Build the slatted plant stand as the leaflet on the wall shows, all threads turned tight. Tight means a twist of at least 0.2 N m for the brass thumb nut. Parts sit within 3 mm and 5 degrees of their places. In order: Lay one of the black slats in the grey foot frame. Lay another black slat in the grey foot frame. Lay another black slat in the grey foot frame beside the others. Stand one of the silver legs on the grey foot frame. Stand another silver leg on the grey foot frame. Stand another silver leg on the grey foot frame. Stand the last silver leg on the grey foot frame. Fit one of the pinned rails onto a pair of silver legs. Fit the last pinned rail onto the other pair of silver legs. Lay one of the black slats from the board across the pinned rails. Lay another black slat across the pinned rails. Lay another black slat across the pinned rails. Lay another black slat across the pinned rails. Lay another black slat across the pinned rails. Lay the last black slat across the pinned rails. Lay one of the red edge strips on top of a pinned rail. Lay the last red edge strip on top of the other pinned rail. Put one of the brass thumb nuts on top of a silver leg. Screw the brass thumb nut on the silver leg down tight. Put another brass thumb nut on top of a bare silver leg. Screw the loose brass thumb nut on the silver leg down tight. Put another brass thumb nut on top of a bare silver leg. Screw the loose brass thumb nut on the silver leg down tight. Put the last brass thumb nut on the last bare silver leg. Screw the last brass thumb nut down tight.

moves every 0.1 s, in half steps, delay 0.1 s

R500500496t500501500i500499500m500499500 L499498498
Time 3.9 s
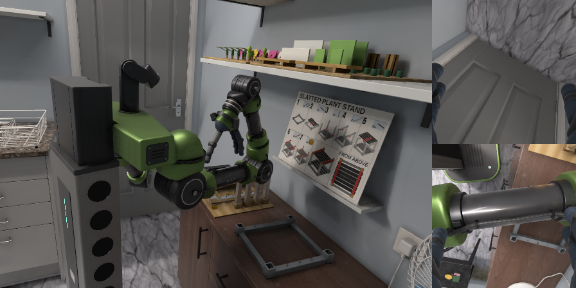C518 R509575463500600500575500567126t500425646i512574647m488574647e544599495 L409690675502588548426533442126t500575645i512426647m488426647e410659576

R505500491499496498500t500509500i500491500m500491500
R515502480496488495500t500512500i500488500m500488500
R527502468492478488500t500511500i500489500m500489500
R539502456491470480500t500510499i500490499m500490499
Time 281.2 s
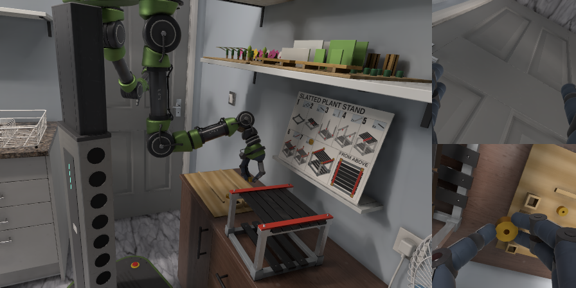C518 R545614505500600501427499569016t500484644i512516646m488517646e449578493 L381585737502588548426533442126t500575645i512426647m488426647e383554638

R591444415500494500500
R592452412498492501500
R592462408497490499500
R593474405499490498500
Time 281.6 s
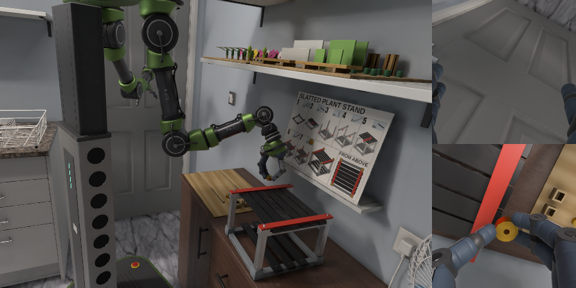C518 R563604489500600501424499565016t500484644i512516646m488517646e468576494 L381585737502588548426533442126t500575645i512426647m488426647e383554638

R591486401499490498500
R590496399500488500500
R587502397500488500500
R584504396499488498500
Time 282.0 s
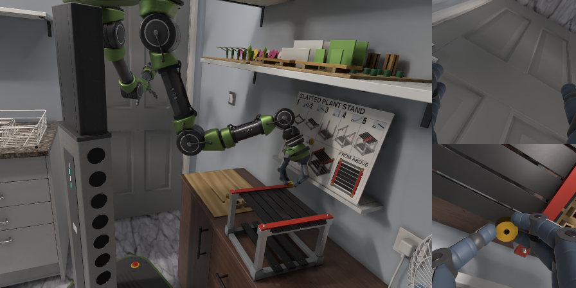C518 R578603472499600501420499560016t500484644i512516646m488517646e483572490 L381585737502588548426533442126t500575645i512426647m488426647e383554638

R583504394499488498500
R581502393499486498500
R577498394499488498500
R566498408499490498500
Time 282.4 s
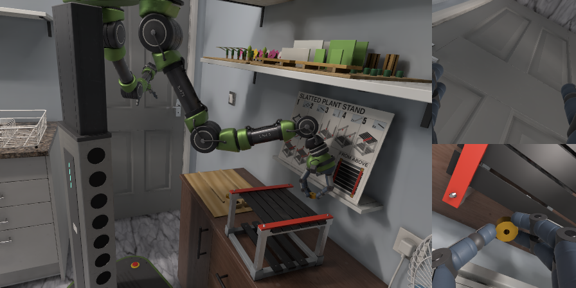C518 R593603453499600500415499553016t500484644i512516646m488517646e496565482 L381585737502588548426533442126t500575645i512426647m488426647e383554638

R552500426499492498500
R532504455
R514506478
R502506495
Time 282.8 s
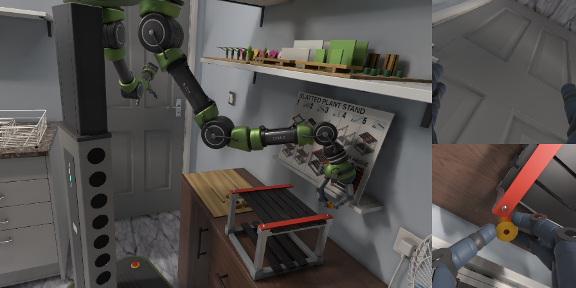C518 R600604444499600500414499550016t500484644i512516646m488517646e503559477 L381585737502588548426533442126t500575645i512426647m488426647e383554638

R497502499
Rt500514495
hold
hold
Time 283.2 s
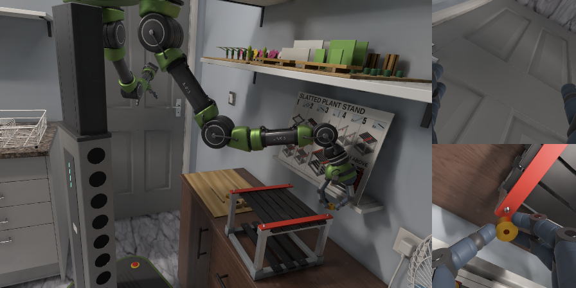C518 R600604444500600500414500550016t500484644i512516646m488517646e503560477 L381585737502588548426533442126t500575645i512426647m488426647e383554638

hold
hold
R496498502
hold
hold
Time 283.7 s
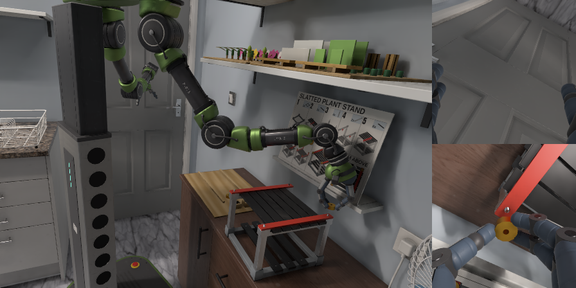C518 R600604444500600500414500550016t500483645i512516645m488516646e503560477 L381585737502588548426533442126t500575645i512426647m488426647e383554638

hold
hold
R491506491503500501500
R486514484
R485520482504500500500
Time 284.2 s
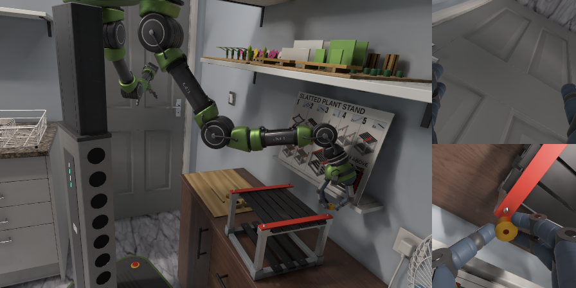C518 R599605443499600501414499550016t500483645i512516645m488516646e502560476 L381585737502588548426533442126t500575645i512426647m488426647e383554638

R487520486
R491518491
R494516496
hold
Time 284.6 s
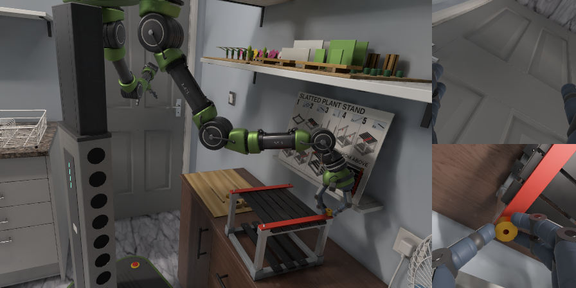C518 R598609441499600502414498550016t500483645i512516645m488516646e501561476 L381585737502588548426533442126t500575645i512426647m488426647e383554638

hold
hold
R497502499501548502500
R496502500501598502500
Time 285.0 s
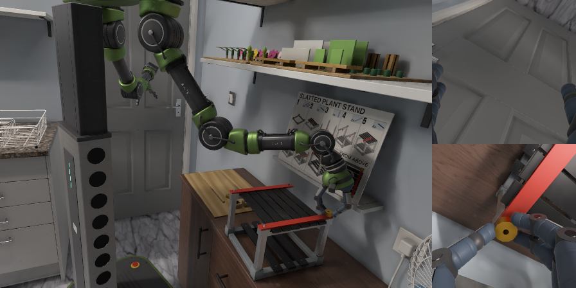C518 R597609441499600502414498551016t500483645i512516645m488516646e501561476 L381585737502588548426533442126t500575645i512426647m488426647e383554638

R497500499500636500500
R497500499498646501500
R497500499498650501500
R497500499496642502500t500511496i500491497m500489496
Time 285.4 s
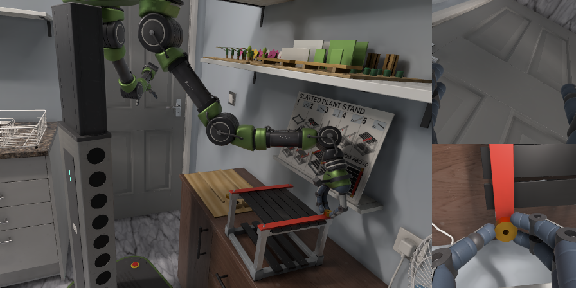C518 R597609441501600504472497596016t500483645i512516645m488516646e507557478 L381585737502588548426533442126t500575645i512426647m488426647e383554638

R497500497496602502500t500504499i500497499m500496499
Rt500499500i500501500m500501500
Rt500498500i500502500m500502500
Rt500497500i500503500m500503500
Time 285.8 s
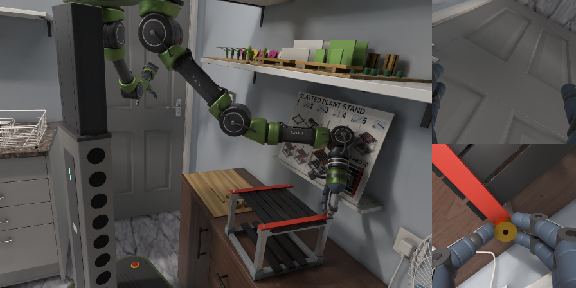C518 R597610441502600501527498596019t500482645i512517645m488518646e516547477 L381585737502588548426533442126t500575645i512426647m488426647e383554638

Rt500496500i500504500m500504500
Rm500504500
hold
Rt500498500i500502500m500502500
Rt500498500i500502500
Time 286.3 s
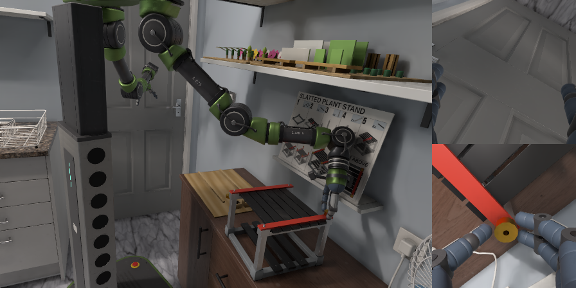C518 R597610441501600501527498596028t500477645i512522646m488523646e517547477 L381585737502588548426533442126t500575645i512426647m488426647e383554638

Ri500502501m500501500
R499498498504500500500i500502501
R499498498507492501500t500499501
R501498497511452499500
R502500499511406499500
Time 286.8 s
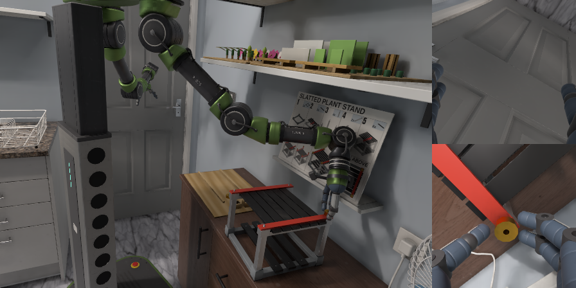C518 R597610441501600505520495598031t500475646i512524646m488523646e517547476 L381585737502588548426533442126t500575645i512426647m488426647e383554638

R500500500509370500500
R500498500504356500500t500505499i500496500m500497500
R497498499501352497500t500506499i500495500m500496500
R499498498498360496500
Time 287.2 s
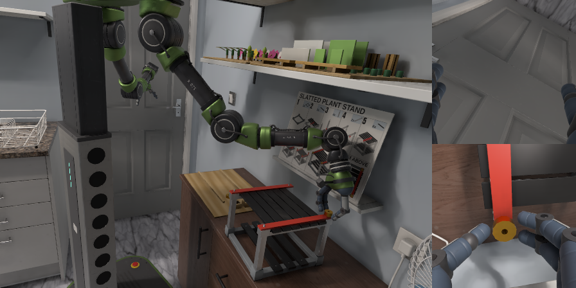C518 R598610441495600509453490588028t500477646i512522647m488522646e510554476 L381585737502588548426533442126t500575645i512426647m488426647e383554638

R499498498498400496500t500504500i500496500m500496500
R501498497499454498500t500502500i500499500m500499500
R497498499500530500500t500508497i500494498m500495498
R497498497500590500500t500514494i500490496m500490496
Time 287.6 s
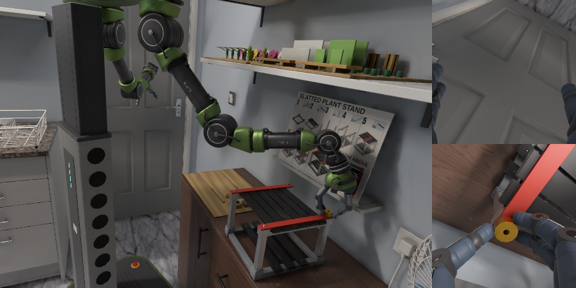C518 R598610441493600505418491556020t500482645i512518646m488519646e505557475 L381585737502588548426533442126t500575645i512426647m488426647e383554638

R495498498500630500500t500512495
R497498497498644501500t500510497i500492498m500492498
R497496497498648501500t500512496i500490497m500490497
R497496497498642501500t500510497i500492498m500492498
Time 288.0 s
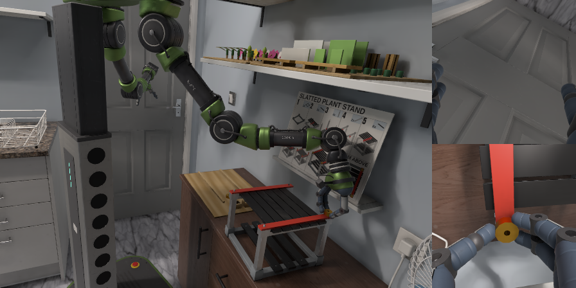C518 R597610441497600509472490595017t500483644i512517646m488518645e509554476 L381585737502588548426533442126t500575645i512426647m488426647e383554638

R497496497498602501500t500503499i500497499m500497499
R496496495498556501500t500499500i500501500m500501500
R495498498t500498500i500502500m500502500
R496498500499498503500t500497500i500503500m500503500
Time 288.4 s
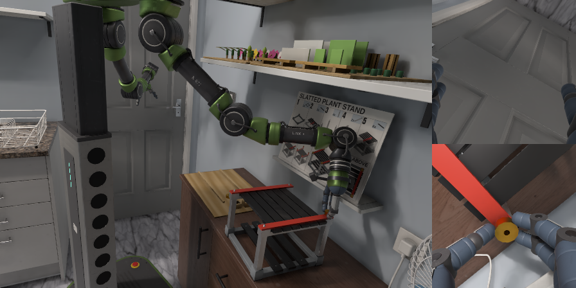C518 R597610441503600508527491596020t500482645i512518646m488519646e517546475 L381585737502588548426533442126t500575645i512426647m488426647e383554638

R498498501500452500500i500503500m500503500
R500498500500404500500
R500500500500368500500t500498500i500502500m500501500
R499498498500356500500t500502501i500497501m500497501
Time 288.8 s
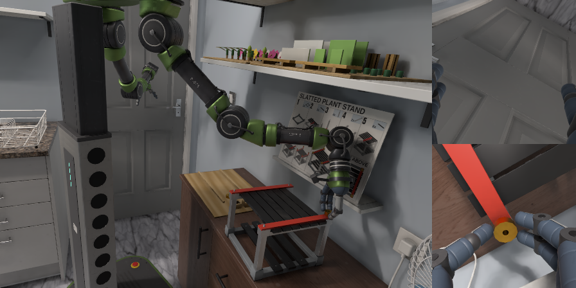C518 R598610441498600509484491598025t500479645i512521646m488522646e512552476 L381585737502588548426533442126t500575645i512426647m488426647e383554638

R499498498499354498500
R499498498501360497500i500496500m500496500
R499498498498400496500t500501499i500499499m500499499
R499498498498454496500t500504498i500497498m500497498
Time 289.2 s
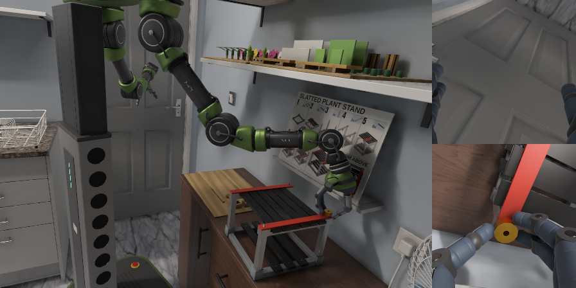C518 R598610441492600506422490562021t500481646i512518647m488519647e506556475 L381585737502588548426533442126t500575645i512426647m488426647e383554638

R497498499499530498500t500506497i500496498m500496498
R497498497500590500500t500509496i500493497m500494498
R497498497501630502500t500514495i500490497m500490497
R497496497500644500500t500515494i500489496m500488496
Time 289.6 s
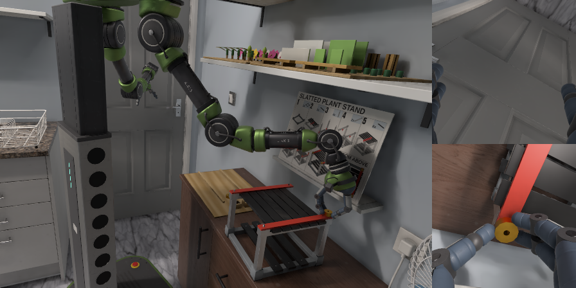C518 R597610441495600508443490582017t500483644i512517645m488518646e507556476 L381585737502588548426533442126t500575645i512426647m488426647e383554638

R497496497498648501500i500488496m500488496
R495496498496640502500t500511496i500490497m500490497
R497496497496600502500t500504499i500497499m500497499
R497496497498554501500t500499500i500501500m500501500
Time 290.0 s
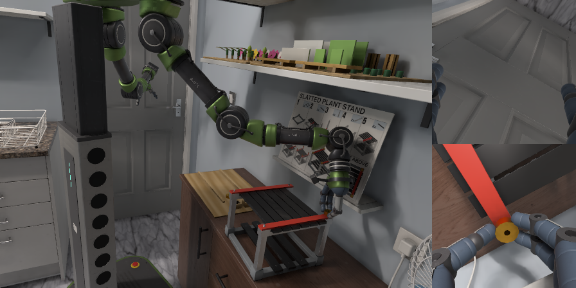C518 R597610441501600509519491598017t500483644i512517646m488518646e516547475 L381585737502588548426533442126t500575645i512426647m488426647e383554638

Rt500498500i500502500m500502500
Rt500497500i500503500m500503500
Ri500503500m500503500
hold
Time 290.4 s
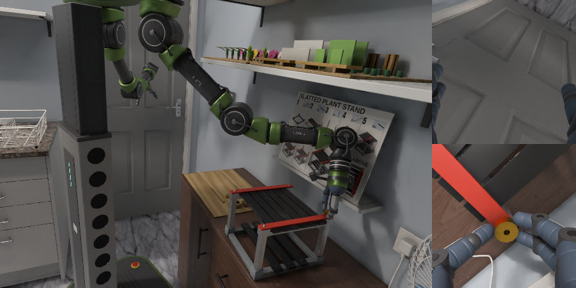C518 R597610441502600508527491596022t500480644i512519646m488520646e517546475 L381585737502588548426533442126t500575645i512426647m488426647e383554638

R497498499500500500500t500498500i500503500
Rt500497500m500501500
R498498501500474500500t500496501i500503501m500501501
R500498500500428500500m500501501
R500500500499386498500
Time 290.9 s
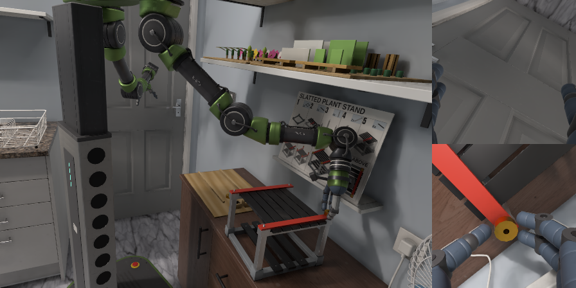C518 R597610441501600509520491598029t500477645i512523646m488523646e517546475 L381585737502588548426533442126t500575645i512426647m488426647e383554638

R500498500499362498500m500501500
R500498500499354498500t500504501i500495500m500495500
R500496500499352498500
R501498497499378498500t500505500i500494500m500495500
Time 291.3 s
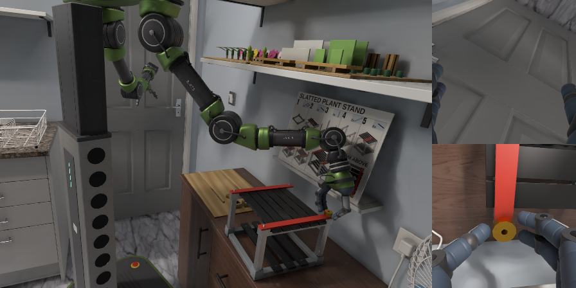C518 R598610442494600508444491582028t500477646i512522647m488522647e509555476 L381585737502588548426533442126t500575645i512426647m488426647e383554638

R500498496498424496500t500503499i500497499m500498499
R498500496499492498500t500510497i500493498m500493498
R497498497502562499500t500510497i500493498m500492498
R495498498502614499500t500510496i500492497m500492497
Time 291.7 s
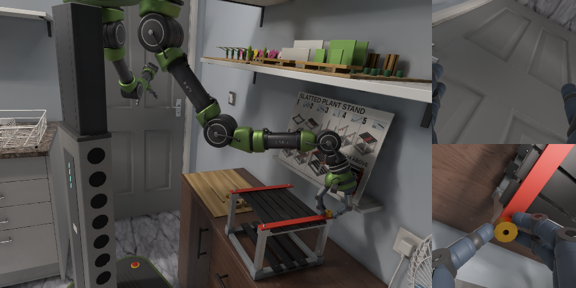C518 R598610441493600505418492557018t500482645i512517646m488518646e505558475 L381585737502588548426533442126t500575645i512426647m488426647e383554638

R495498498500640500500t500508497i500493498m500492498
R497498497498646501500t500507497i500494498m500494498
R497496497498648501500t500506498
R497496497496622502500t500503499i500497499m500497499
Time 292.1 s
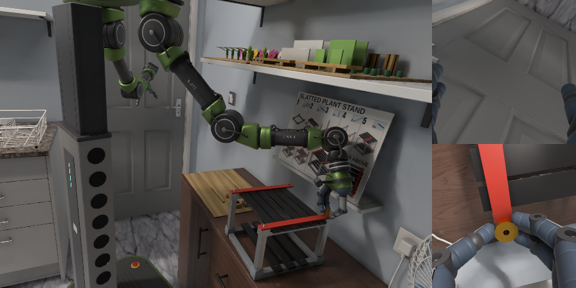C518 R597610441499600510483490598017t500483645i512516646m488517646e510553476 L381585737502588548426533442126t500575645i512426647m488426647e383554638

R497496497496578502500t500501500i500499500m500499500
Rt500499500i500502500m500501500
Rt500498500i500503500m500503500
R497498499502476499500t500496500i500504500m500504500
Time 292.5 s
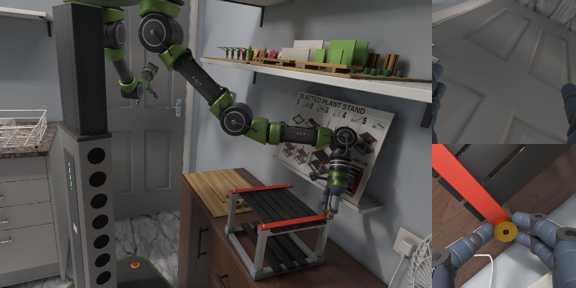C518 R597610441502600508527492596020t500481645i512518646m488518647e517546475 L381585737502588548426533442126t500575645i512426647m488426647e383554638

R500498500502428499500t500496500i500504500m500504500
R500500500502384499500i500504500
R500498500500360500500t500498500m500502500
R499498498499354498500t500504500i500496500m500495500
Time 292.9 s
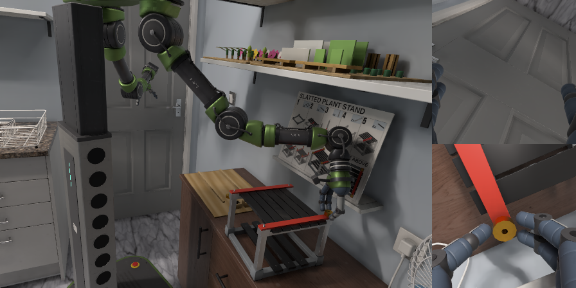C518 R598610441498600509484490598028t500477645i512522646m488522647e513550476 L381585737502588548426533442126t500575645i512426647m488426647e383554638

R500498500499352498500i500496500m500495500
R501498497498378496500i500496500
R501498497498424496500t500501500i500499500m500499500
R499498498499492498500t500509497i500493498m500493498
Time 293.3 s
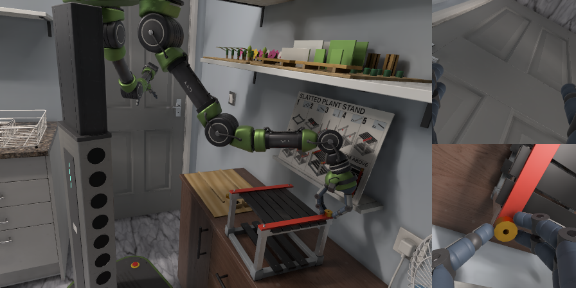C518 R598610441493600505418491557021t500481645i512519646m488518647e506557475 L381585737502588548426533442126t500575645i512426647m488426647e383554638

R495498498500562500500t500514494i500489496m500489496
R495498498500614500500
R495498498500640500500t500512496i500491497
R497498497498648501500t500510497
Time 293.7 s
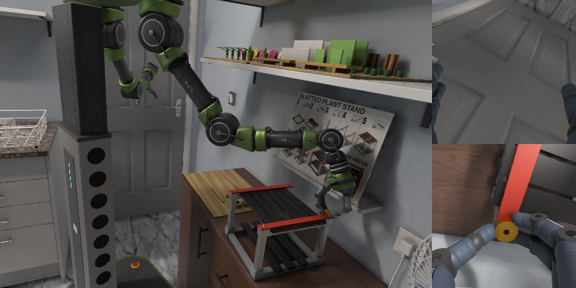C518 R598610441495600508443491582016t500483644i512517646m488517646e506556476 L381585737502588548426533442126t500575645i512426647m488426647e383554638

R497496497498648501500
R497496497496622502500t500505499i500495499m500495499
R497496497498576501500t500500499i500500501m500500501
R497498497498534501500t500499500i500502500m500502500
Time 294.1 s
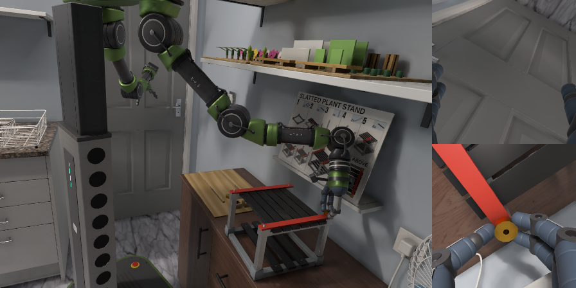C518 R597610441502600509519491598017t500482645i512517646m488517646e515548475 L381585737502588548426533442126t500575645i512426647m488426647e383554638

Rt500498499i500503499m500503499
R497498499500476500500t500497499i500504499m500504499
R500498500502428499500t500497500
R500498500502384499500m500503500
